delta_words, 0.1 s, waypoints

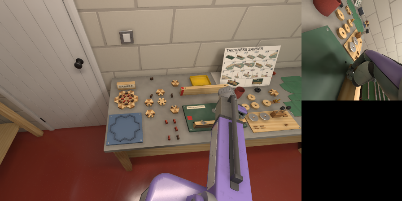R 544 785 449, 5 92 -38, 100 -3 4, 0, tips 18 42 119, 17 55 121, 7 33 70, -8 29 64, -17 31 56. Base. Camera 831, 0 80 60, 100 0 0

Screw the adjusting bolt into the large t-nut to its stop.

R near 2 tipnear 1 tipleft 3 open 8t497485503i498513502m500503512r499501510l499501510 B500500500
